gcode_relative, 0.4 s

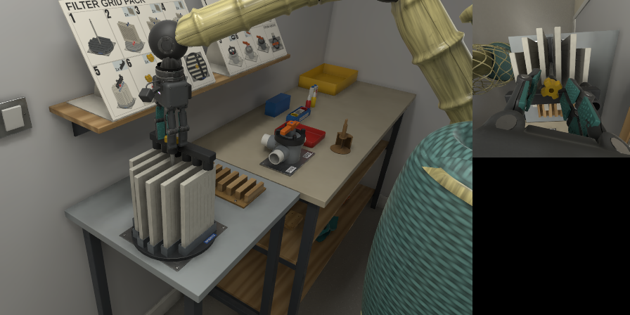R 653 285 310, 0 0 -100, 100 -5 0, 48. Camera -89 699 734, 66 -56 -49, -62 -78 6

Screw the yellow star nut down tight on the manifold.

G91 G1 X0.4 Y-0.6 Z-0.5 A-0.1 B-0.1 C36.7 S48.2
